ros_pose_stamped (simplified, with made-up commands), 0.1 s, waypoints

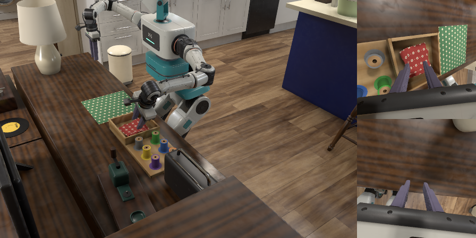R 386 -289 852, 1 0 -100, 0 -100 0, 40. L 455 457 829, 2 -50 -87, 3 -86 50, 40. Base. Camera 955 1580 1659, -45 -70 -55, -85 52 3
right_pose: {position: {x: 0.3857, y: -0.2887, z: 0.8521}, orientation: {x: -1.000, y: -0.001, z: -0.003, w: 0.002}}
right_gripper: {position: 0.0397}
left_pose: {position: {x: 0.4550, y: 0.4574, z: 0.8295}, orientation: {x: 0.966, y: 0.018, z: 0.005, w: 0.260}}
left_gripper: {position: 0.0402}
base: {forward: 0.0000, left: 0.0000, turn_left: 0.000}

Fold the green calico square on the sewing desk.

right_pose: {position: {x: 0.3861, y: -0.2882, z: 0.8521}, orientation: {x: -1.000, y: -0.002, z: -0.003, w: -0.001}}
left_pose: {position: {x: 0.4545, y: 0.4718, z: 0.8555}, orientation: {x: 0.967, y: 0.017, z: 0.004, w: 0.254}}
base: {forward: -0.0003, left: 0.0000, turn_left: 0.000}
